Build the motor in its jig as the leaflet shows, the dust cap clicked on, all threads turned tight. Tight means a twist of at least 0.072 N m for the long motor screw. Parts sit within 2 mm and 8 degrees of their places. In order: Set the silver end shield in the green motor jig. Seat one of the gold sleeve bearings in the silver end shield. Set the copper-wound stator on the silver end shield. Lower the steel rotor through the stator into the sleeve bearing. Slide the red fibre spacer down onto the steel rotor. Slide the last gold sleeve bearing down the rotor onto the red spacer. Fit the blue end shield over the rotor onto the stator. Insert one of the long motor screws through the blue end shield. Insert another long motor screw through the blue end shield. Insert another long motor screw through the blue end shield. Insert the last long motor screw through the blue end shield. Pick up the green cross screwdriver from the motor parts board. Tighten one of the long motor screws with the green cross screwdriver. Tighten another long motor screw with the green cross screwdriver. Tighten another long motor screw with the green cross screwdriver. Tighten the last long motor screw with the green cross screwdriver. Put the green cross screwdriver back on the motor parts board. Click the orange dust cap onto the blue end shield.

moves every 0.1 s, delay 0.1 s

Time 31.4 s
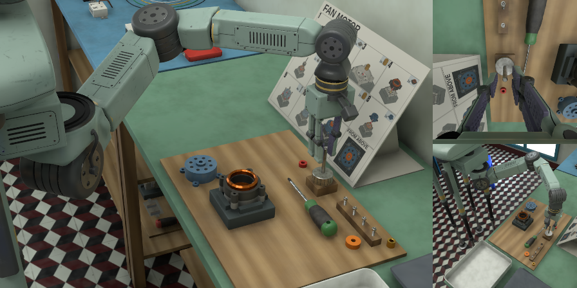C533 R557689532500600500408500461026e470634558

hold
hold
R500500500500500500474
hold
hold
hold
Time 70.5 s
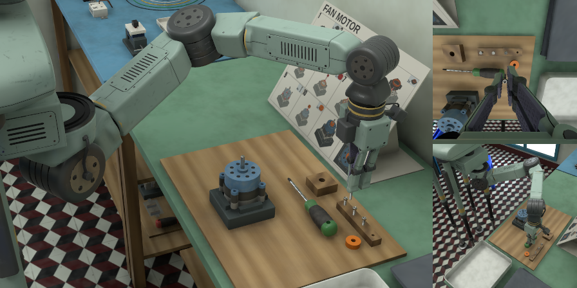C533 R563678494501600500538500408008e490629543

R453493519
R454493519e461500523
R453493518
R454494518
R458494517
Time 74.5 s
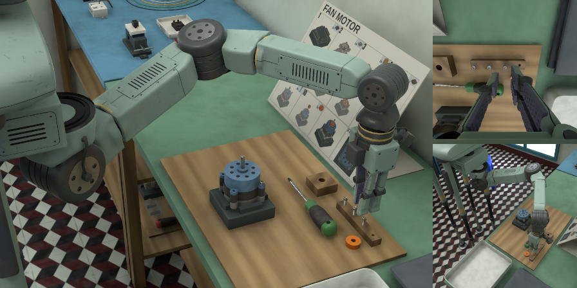C533 R571693495500600500538500408022e494636542

hold
hold
hold
R501506500e502507501
R501513500500499500500
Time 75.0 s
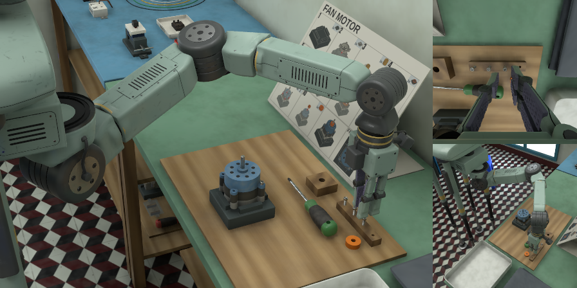C533 R572695495500600500538500408022e494637542

R500516500
R500513500
R500508500
hold
hold
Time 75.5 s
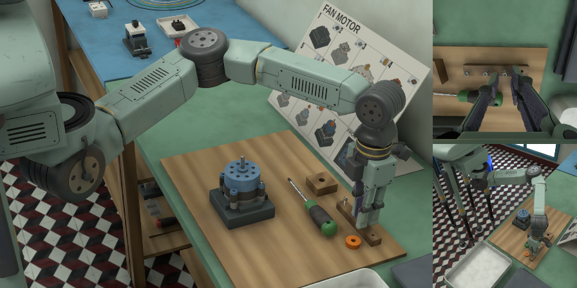C533 R572701495500600500539500408022e495641543

R500500500500500500478
hold
hold
hold
hold
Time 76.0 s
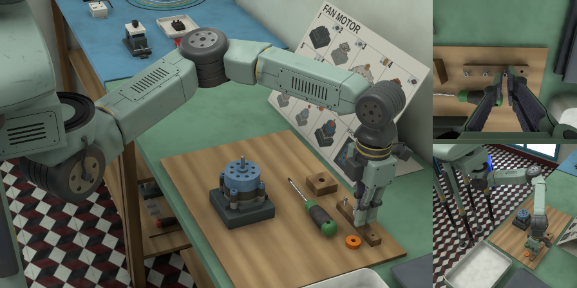C533 R572701495500600500539500408008e495641543

hold
hold
hold
hold
hold
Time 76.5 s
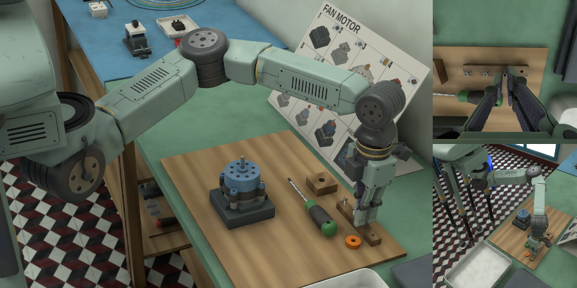C533 R572701495500600500539500408008e495641543

R500489500
R499476500
R497463501
R494457501
R481461502
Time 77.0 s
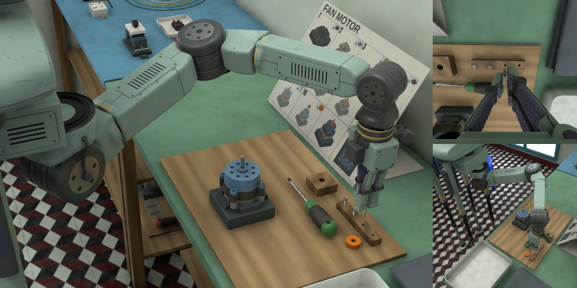C533 R571689495500600500539500408008e494636542

R467469504
R457479506
R453486506
R450489506
R451489506
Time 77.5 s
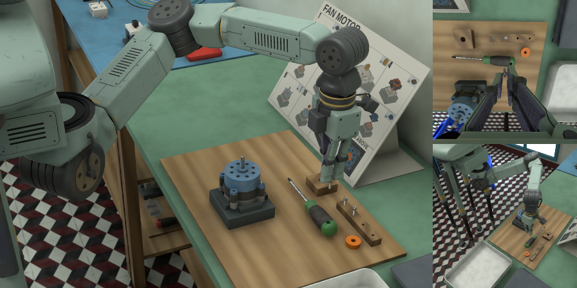C533 R551676497501600500539500408008e480627550

R450489506
R450489505e463499516
R450489505
R451490506499501502500
R452492506
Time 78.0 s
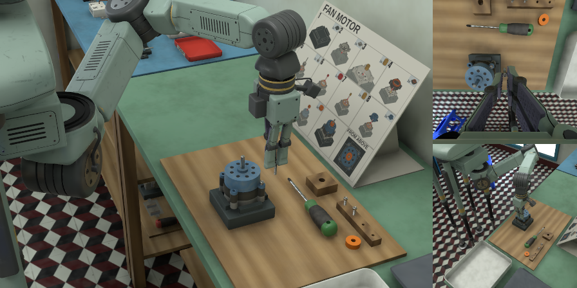C533 R524669500501600500539500408008e459624558

R457497505500500501500
R471507503
R485515502
R495512500
R499504500
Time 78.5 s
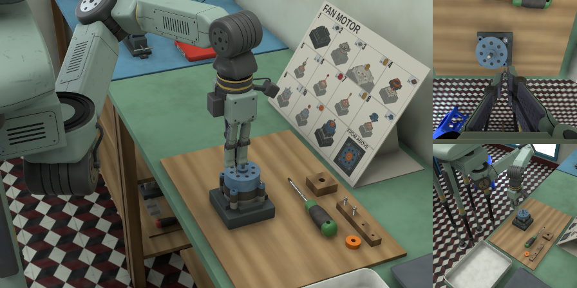C533 R508672502500600500538500408008e444627563

hold
hold
R499507500
R498513501
R499515501
R500515500
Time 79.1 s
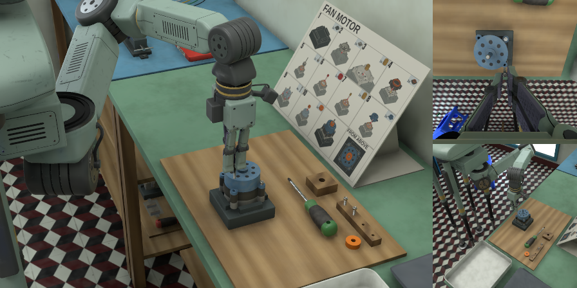C533 R508675502500600500538500408008e443628564

R500514499
R500513500
R500511500
R500509500
hold
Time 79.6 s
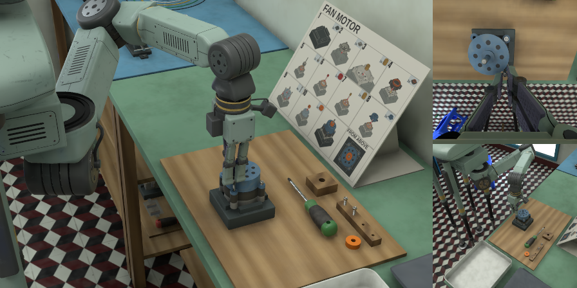C533 R508682502500600500538500408008e443631565

hold
R500500500
hold
R500500500500500500510
R500500500500500500509
hold
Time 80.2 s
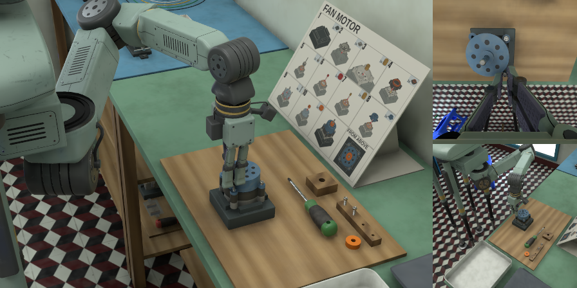C533 R508683502500600500538500408009e443632565

hold
R500499501
R500488501
R501474500
R507463499
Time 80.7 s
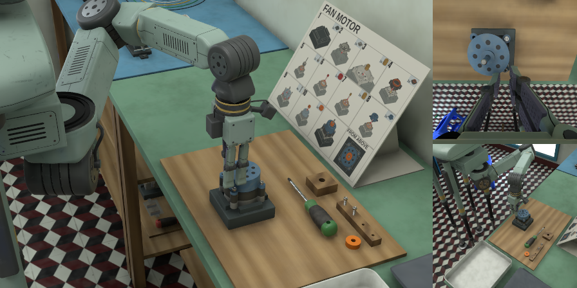C533 R508681502500600500538500408017e443631564

R516460500500500500505
R532480500e527491492
R546503500
R553518500
R553521500500500500500
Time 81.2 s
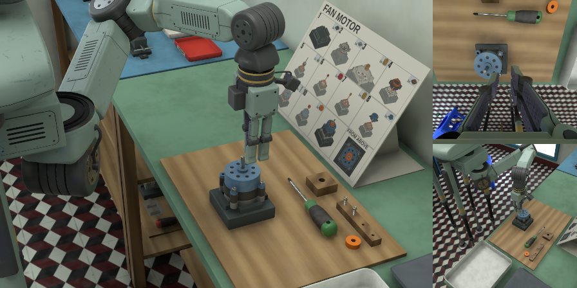C533 R520669502500600500538500408022e453625560

R553522500
R554523500
R553523500
R552523500
R550525500
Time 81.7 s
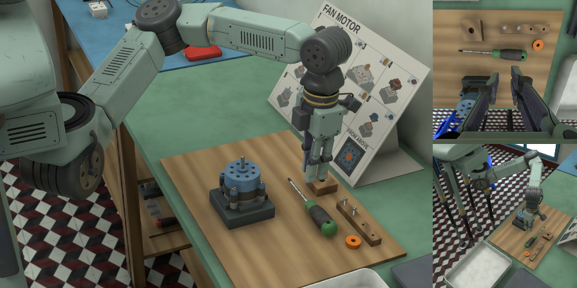C533 R549680502499600499539500408022e475629553

R545526500
R530527500
R515525501
R505515501
R502506500
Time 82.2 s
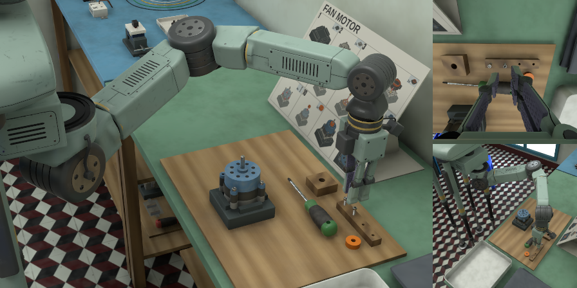C533 R568693503499600500539500408022e490637547

hold
hold
R500507500
R500513500
R500515500
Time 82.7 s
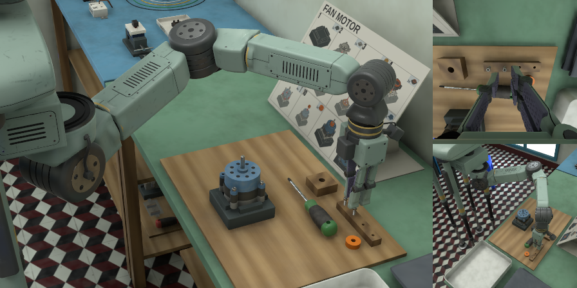C533 R568695503500600500538500408022e490638547

R500513500
R499508500
hold
hold
R500500500500500500478
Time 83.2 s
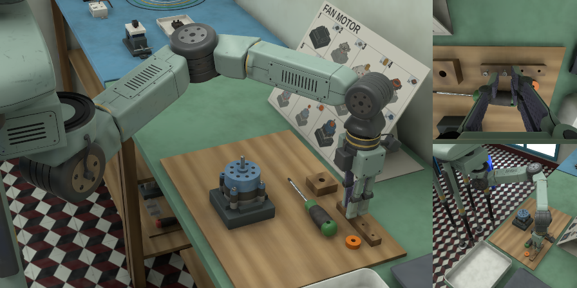C533 R568701503500600500539500408022e490640548

hold
hold
hold
hold
hold
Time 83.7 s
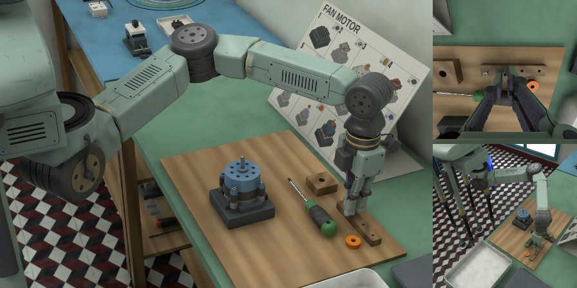C533 R568701503500600500539500408008e490640548

hold
hold
hold
hold
R500488500
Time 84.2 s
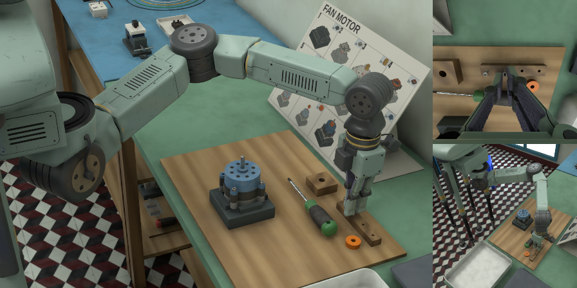C533 R568701503500600500539500408008e490640548

R500474500
R497461501e496485498
R493455502
R480458505
R467465507
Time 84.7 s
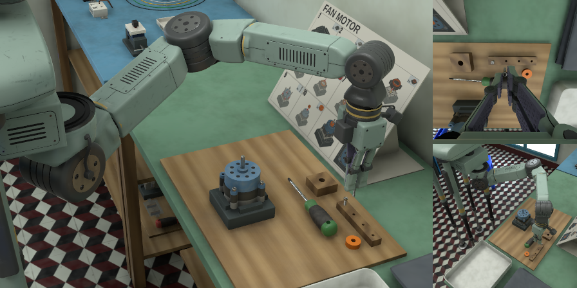C533 R566683503500600500539500408008e488634547

R457471509
R453476510500501500500
R451479510
R450480510500501501500
R451480510500501502500
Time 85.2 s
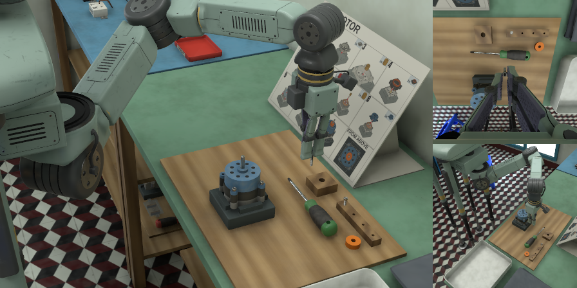C533 R542669508502600500538500407008e469625555

R452480510e461497511
R451480510500501501500
R451481510
R451486510499501501500
R453495510499502502500
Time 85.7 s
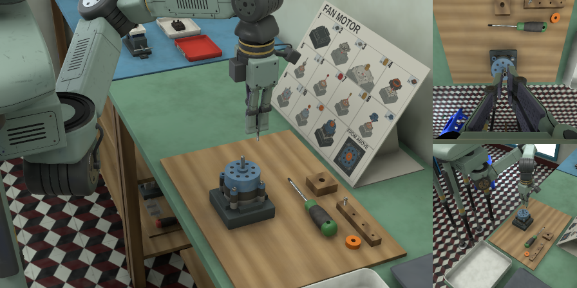C533 R516658513502600501536500407008e445623561

R464516507
R477534505
R490536502
R497527500
R499515500
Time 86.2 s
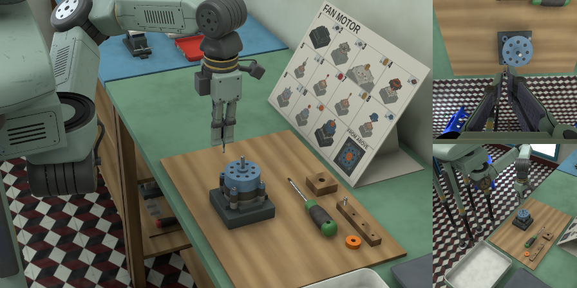C533 R502670516500600500535500406008e430631565

hold
hold
hold
R501508499
R501516499
R500520500
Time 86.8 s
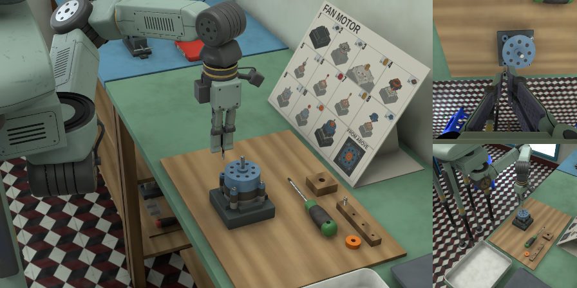C533 R502674516500600500535500406008e430633566

R500519500
R500516500500500499500e499511503
R500513500e500509502
R500507500e500505501
hold
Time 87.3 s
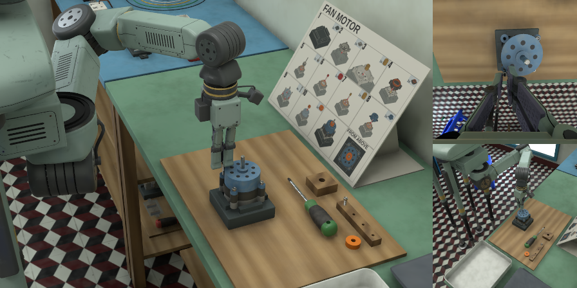C533 R502683516500600500535500406008e429639567

R500500500
hold
R500500500500500500510
R500500500500500500509
hold
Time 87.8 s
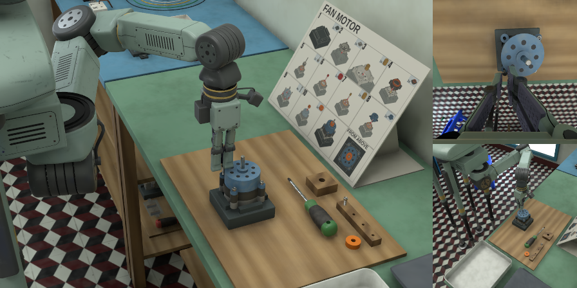C533 R502683516500600500535500406012e429639567

hold
R500499500
R500488500
R501474500
R501460500
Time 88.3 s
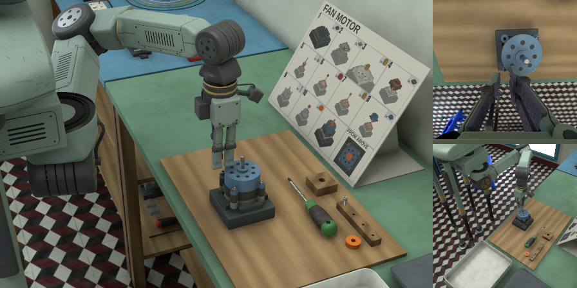C533 R502680516501600500535500406017e429638567

R505455499
R522468498
R539489497500499501505
R549507497
R551517497501499500500
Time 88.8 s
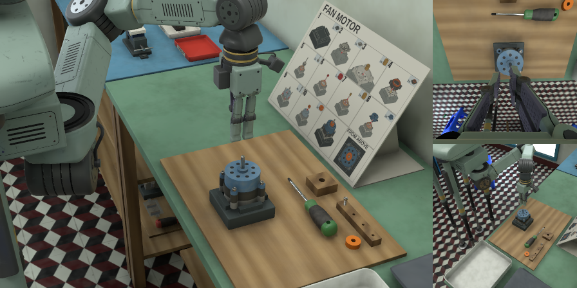C533 R514665515500600500535500407017e438628564

R551521497501499499500
R552523497500499499500e544509493
R552524497500499499500e543512492
R550523496500499499500
R551522496
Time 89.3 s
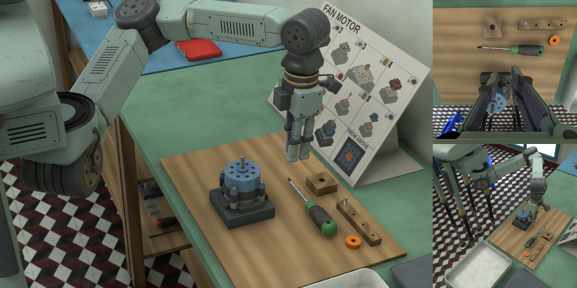C533 R541676514499600500537500407022e463630559

R551523497500499498500
R549526497
R544527497501499499500
R529527498
R514524499
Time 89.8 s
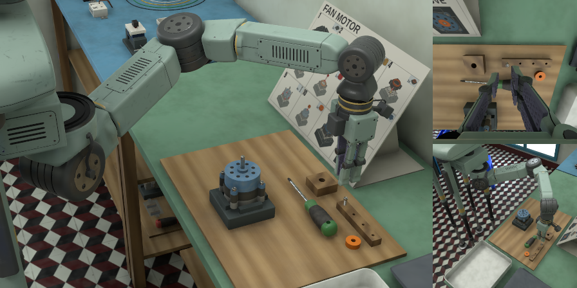C533 R566689512499600500539500408022e484636551

R505515500
hold
hold
hold
R500507500
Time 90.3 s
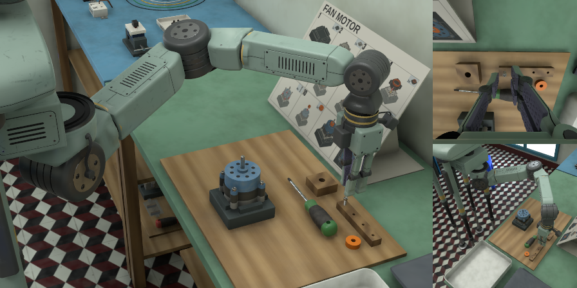C533 R568694512500600500539500408022e486639550

R500513501
R499515501
R499514500
R500509500
hold
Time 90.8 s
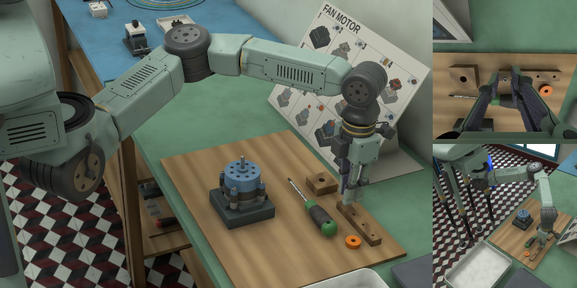C533 R568701512500600500539500408022e486642551

hold
R500500499500500500478
hold
hold
hold
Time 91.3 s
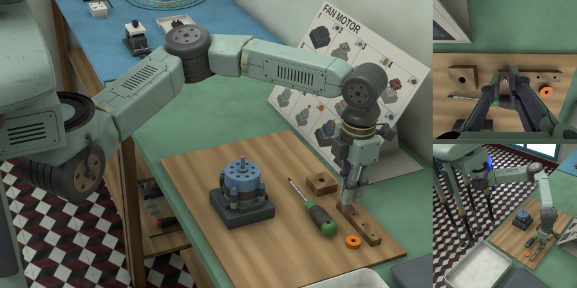C533 R568701512500600500539500408012e486642551

hold
hold
hold
hold
hold
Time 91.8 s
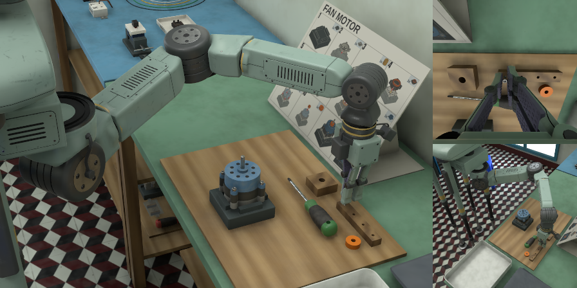C533 R568701512500600500539500408008e486642551

hold
R500488500
R499475501
R496462501
R491456502
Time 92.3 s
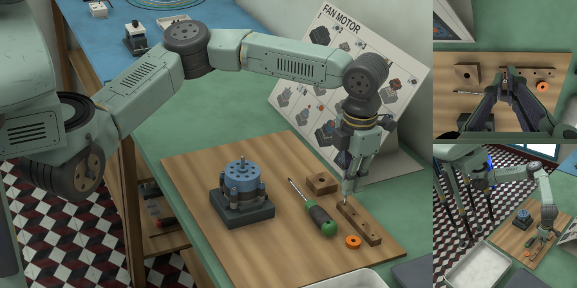C533 R568696512500600500539500408008e486640550

R477462505
R463472509
R453482511499501500500e460494521
R450489511
R449492511500501501500
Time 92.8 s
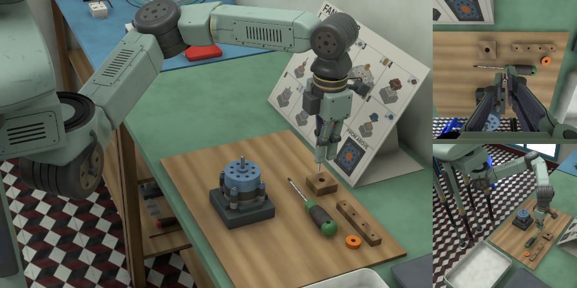C533 R551677516502600500538499407008e473631556

R448492512500501502500
R450492511499502502500
R452493511
R462494509500501501500
R473496506
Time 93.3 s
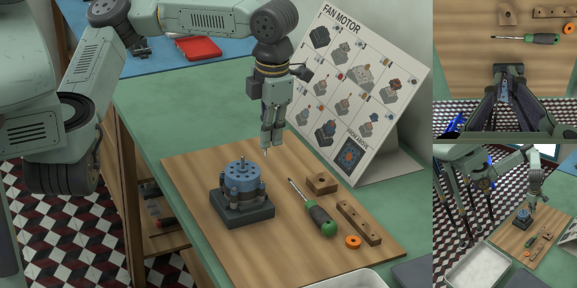C533 R524673521501600500536500407008e448630563

R487499503
hold
R499500500
hold
R500501500
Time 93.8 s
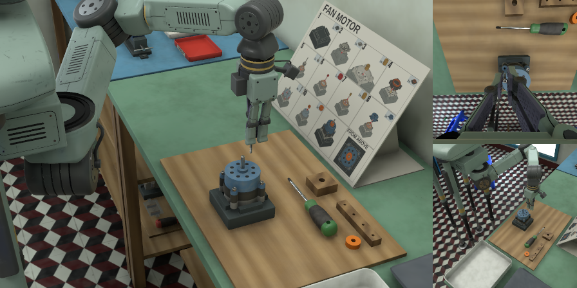C533 R519672522500600500535500406008e441630564

R500507500
R500512500
R500515500
R500516500
R500515500
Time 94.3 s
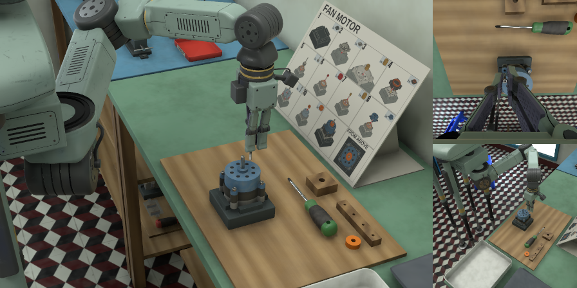C533 R519677522500600500535500406008e441632565

R500513500
R500511500
R500509500
R500505500
hold
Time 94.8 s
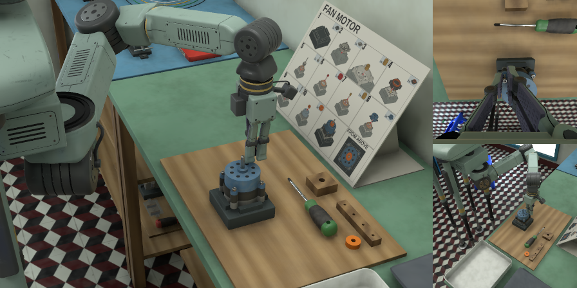C533 R519683522500600500535500406008e441635566

hold
R500500500500500500510
R500500500500500500509
hold
hold
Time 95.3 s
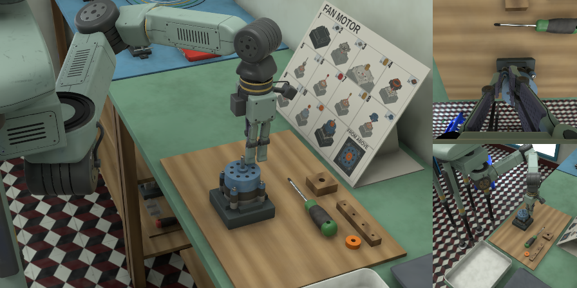C533 R519683523500600500535500406017e441635566

R500495500e501503501
R501484499500501500500e502497499
R506477496499507502500
R515477489499518506500
R523487484499528509535
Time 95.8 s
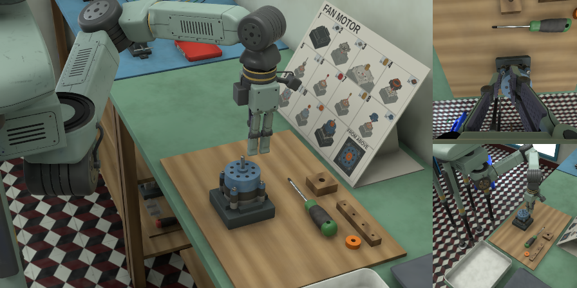C533 R521676521498600499528500404017e443634565

R527500481499533511500e552489483
R529508479500536512500e554489479
R528511480503535511500
R529512478504536511500e554493470
R529512478505536510500e549490466
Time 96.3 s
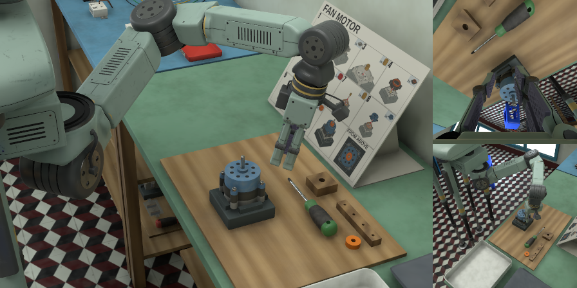C533 R536678511478597508465500406041e471630556

R528511479507535509500e544496466
R527512479508535508500
R527514478509535507500e536497464
R525516479509533505500e528491465
R520518483508527503500e521496473
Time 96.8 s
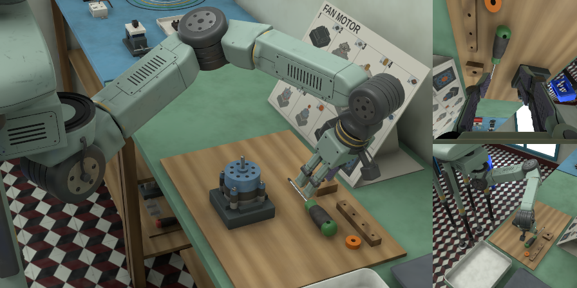C533 R551684499476590538415500447052e495628537

R511521491504515501500
R505518497501506500500
hold
hold
R499500500
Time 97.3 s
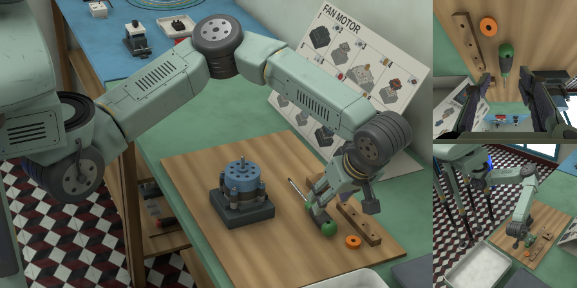C533 R555692495482587547406500465052e502629529

R500500500500500500500
R500503500500501500500
R499509501
R498514502500501500500
R499516501
